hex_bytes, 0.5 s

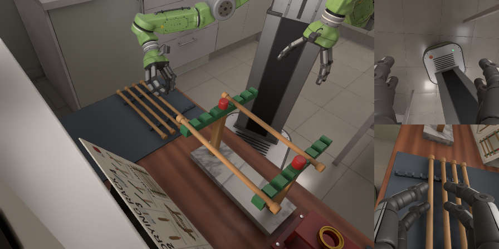R -50 576 724, 35 62 -70, -72 -31 -63, 22, tips 18 -19 147, 18 19 146, -18 19 146, -18 -19 147. L 401 439 704, -14 99 1, -67 -10 73, 126, tips 18 74 147, 18 -74 147, -18 -74 147, -18 74 147. Base. Camera 652, 4 72 69, 100 -5 0

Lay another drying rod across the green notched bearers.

7907BE85B8017F9813D3D800800800800800800800800800800800800800800800800800800000800800800800800800800800800800800800800800800
